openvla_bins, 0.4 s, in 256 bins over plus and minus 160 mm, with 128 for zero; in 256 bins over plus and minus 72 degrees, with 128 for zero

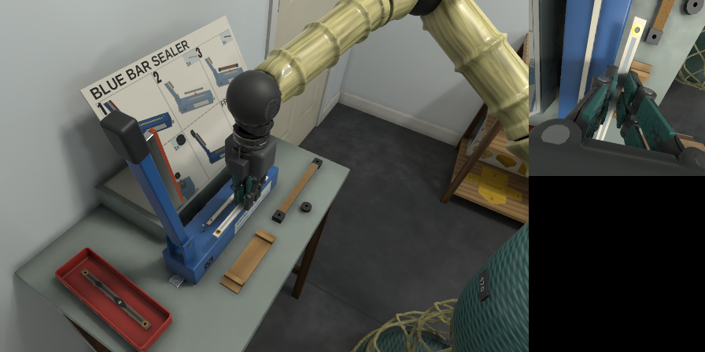R -34 39 699, -8 70 71, 86 41 -31, 11. Camera 657, 8 -69 -72

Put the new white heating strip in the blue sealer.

112 107 168 129 128 128 0
